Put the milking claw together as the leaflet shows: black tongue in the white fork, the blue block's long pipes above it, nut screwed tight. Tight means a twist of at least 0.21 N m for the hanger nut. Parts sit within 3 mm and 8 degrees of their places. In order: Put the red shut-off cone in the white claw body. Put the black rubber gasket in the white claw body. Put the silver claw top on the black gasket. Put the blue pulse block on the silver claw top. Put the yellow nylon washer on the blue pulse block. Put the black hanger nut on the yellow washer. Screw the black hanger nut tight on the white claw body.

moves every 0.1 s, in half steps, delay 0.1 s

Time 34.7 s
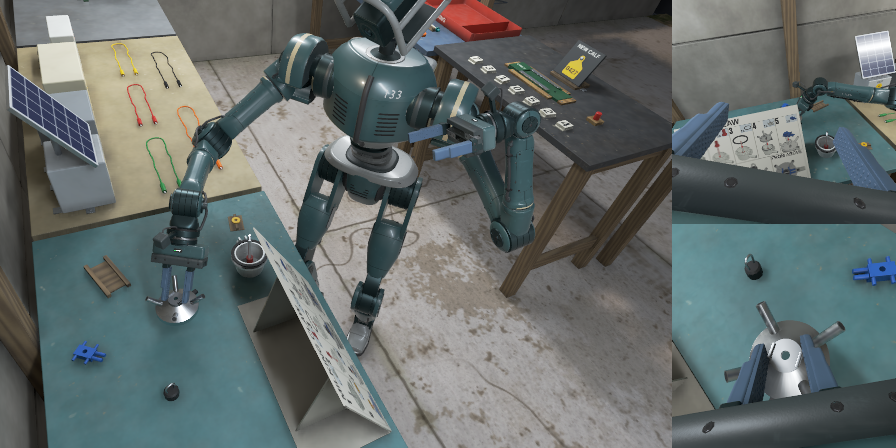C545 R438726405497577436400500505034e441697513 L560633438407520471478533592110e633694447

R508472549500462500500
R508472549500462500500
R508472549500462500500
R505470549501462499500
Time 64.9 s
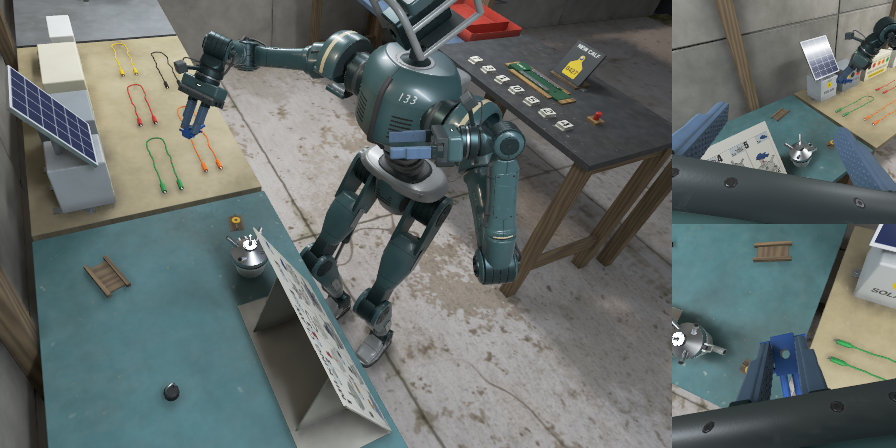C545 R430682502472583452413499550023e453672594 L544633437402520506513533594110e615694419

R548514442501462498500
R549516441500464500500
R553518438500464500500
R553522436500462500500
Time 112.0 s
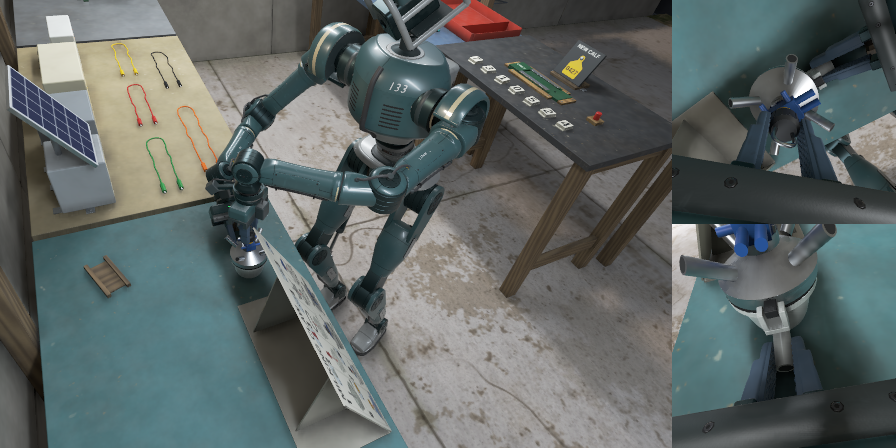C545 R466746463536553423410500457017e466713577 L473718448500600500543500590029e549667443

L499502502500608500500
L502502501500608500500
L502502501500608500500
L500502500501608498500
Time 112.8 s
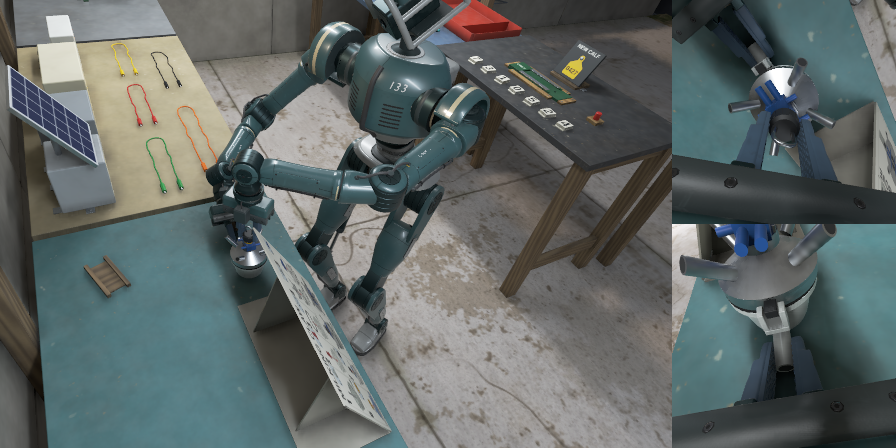C545 R466746463536553424410500457017e466713577 L473718448499600500591501458029e549666443

L502502501501608498500
L500502500501608498500
L500502500500600500500
L502502501500564500500
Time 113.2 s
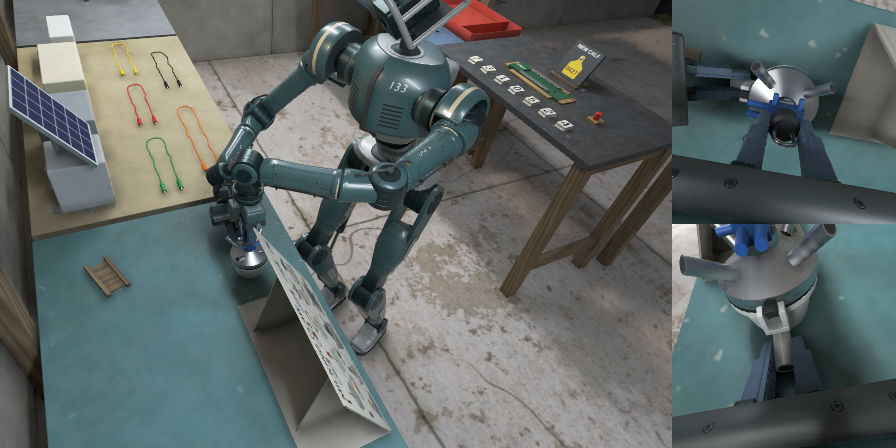C545 R466746463537553424410500457017e466713577 L473718448500600500535500406029e549664443

hold
hold
hold
L500502500498500499510
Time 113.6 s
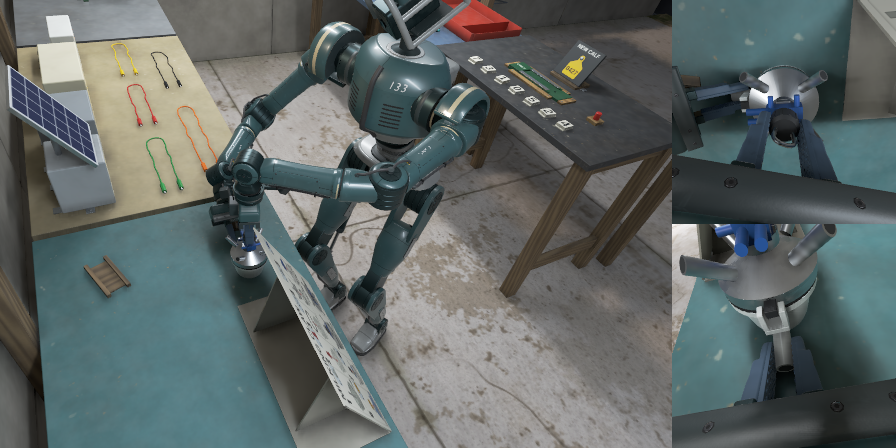C545 R466746463537553424410500457017e466713577 L473718448499600500516500401029e549664443

L500502500498500499509
hold
hold
L500498500502476501500
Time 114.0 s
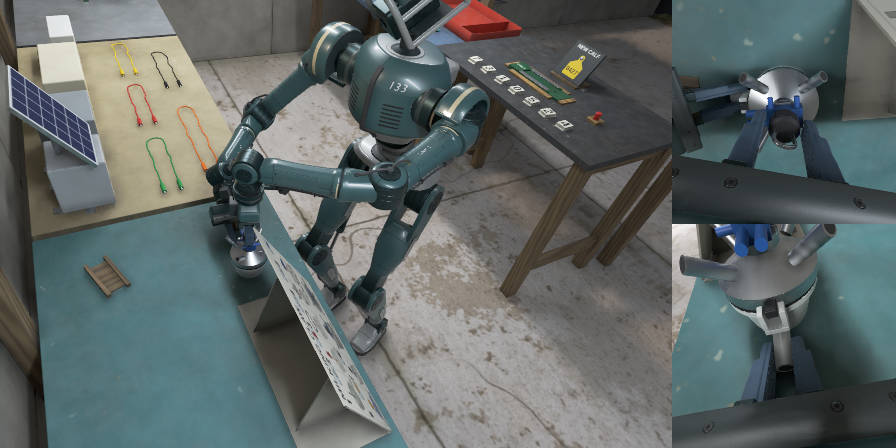C545 R466746463537553424410500457017e466713577 L473719448500600499516499401038e549664443

L500500500502434501500
L500500500500404500500
L500500500500394500500
L500500500500392500500
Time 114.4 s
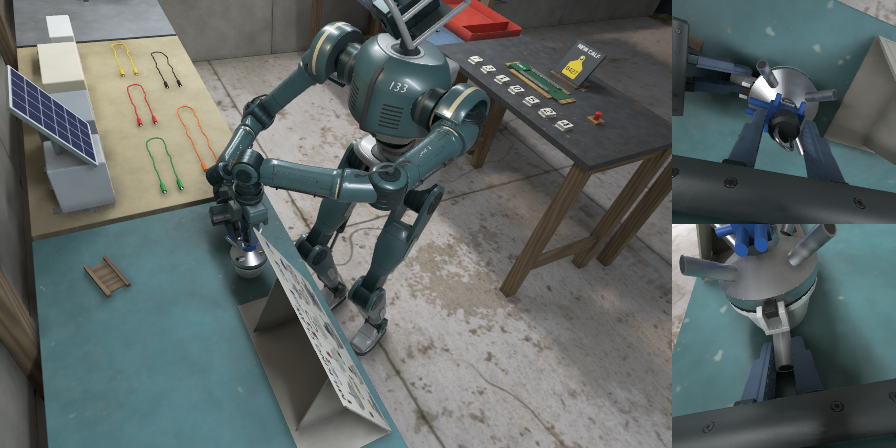C545 R466746463537553424410500457017e466713577 L473718449500600500561500421038e549664443

L500500500500392500500
L500500500500392500500
L500500500499392502500
L500500500499392502500
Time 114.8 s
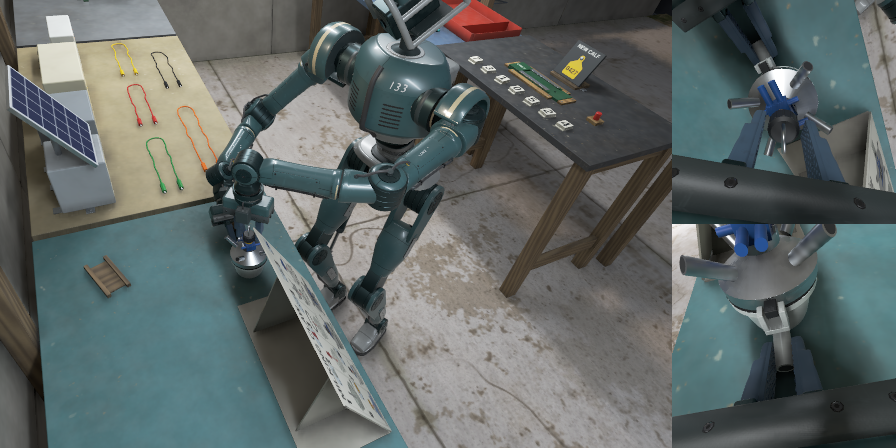C545 R466746463537553424410500457017e466713577 L473719449500600500599500487038e548665443

L500498500500394500500e501514503
L500500500500394500500
L500500500500392500500
L500500500499392502500
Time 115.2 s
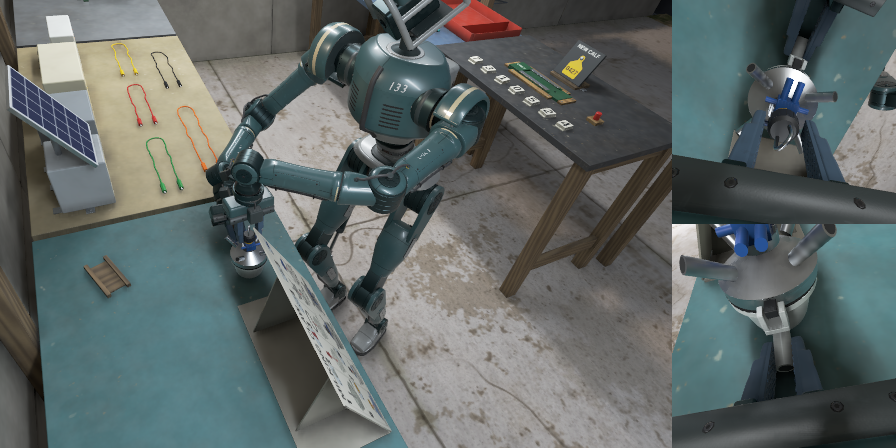C545 R466746463537553424410500457017e466713577 L473719448500600500580500561038e548667443

L500500500499392502500
L500500500500392500500
L500500500500392500500
L499500502500392500500
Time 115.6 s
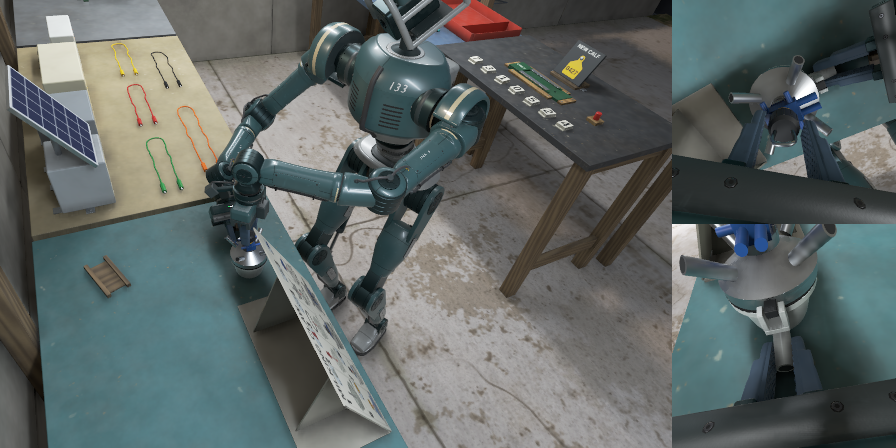C545 R466746463537553424410500457017e466713577 L473718448500600500513500599038e549668444

L499500502500394500500
L500500500500394500500
L500500500499392502500
L500500500499392502500
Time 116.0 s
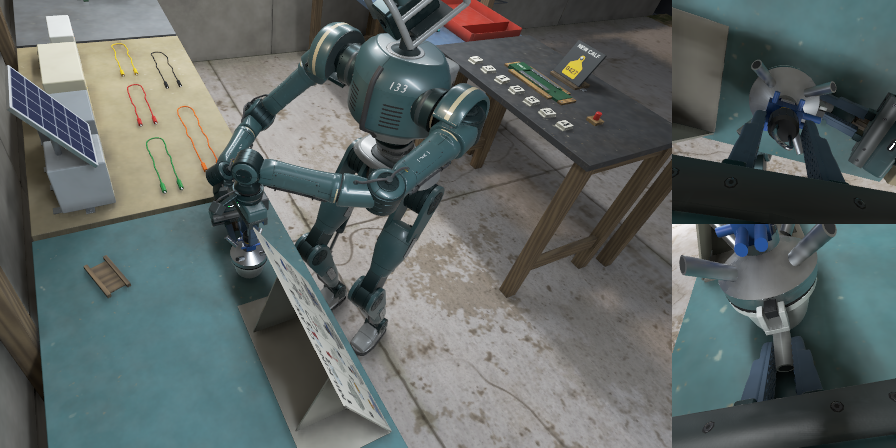C545 R466746463537553424410500457017e466713577 L473719449500600500440500580038e548670444

L500500500500392500500
L500500500500416500500
L500500500500458500500
L500500500500488500500
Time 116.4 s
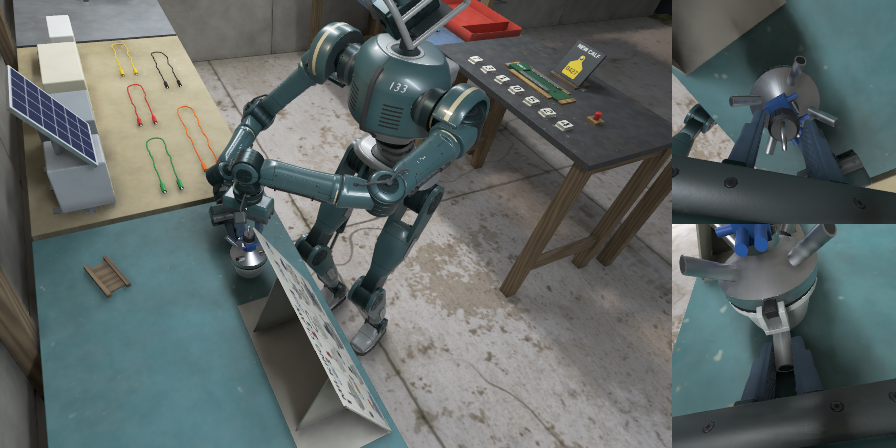C545 R466746463537553424410500457017e466713577 L473719449500600500404500526038e548671444

hold
L500500500500500500486
hold
hold
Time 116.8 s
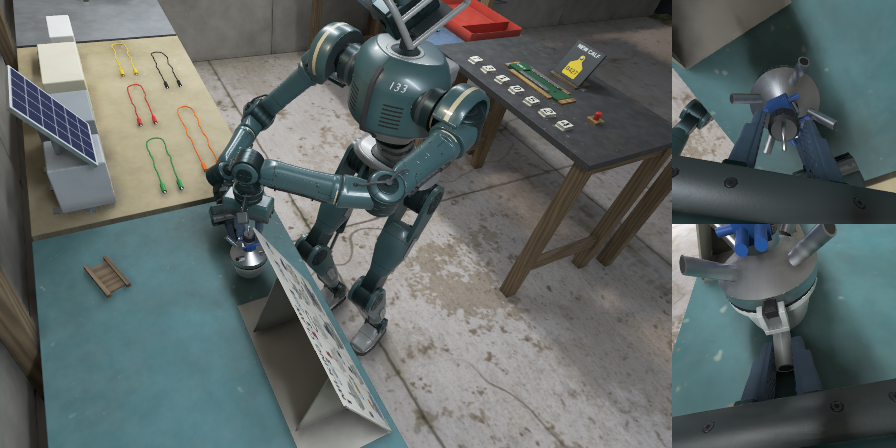C545 R466746463537553424410500457017e466713577 L473719449500600500403500524033e548671445

hold
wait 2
L500500500500524500500
L500500500500566500500
L500500500500596500500
